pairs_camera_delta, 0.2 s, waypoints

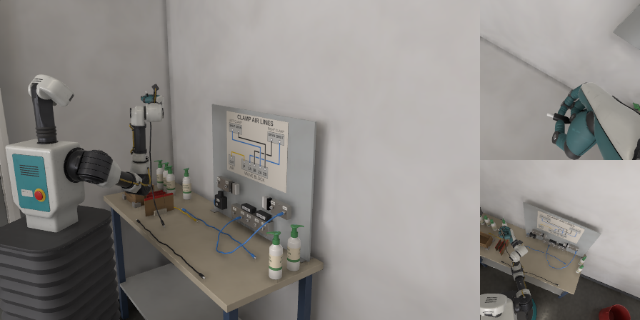R -438 -297 1796, -76 -34 56, 64 -20 74, 1, tips 16 35 106, 19 57 109, 6 45 62, -10 43 55, -22 42 51. Base. Camera 809, 0 -97 -26

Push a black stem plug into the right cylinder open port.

position x=+3 y=+1 z=+2 rotation rx=+0.0 ry=+0.0 rz=+0.0 grip=-1 thumb thumb_x=+2 thumb_y=+7 thumb_z=-3 index index_x=+1 index_y=-7 index_z=-4 middle middle_x=+0 middle_y=+0 middle_z=+0 ring ring_x=+0 ring_y=+0 ring_z=+0 little little_x=+1 little_y=-1 little_z=+1 | base forward=+13 left=-7 turn_left=-5.6
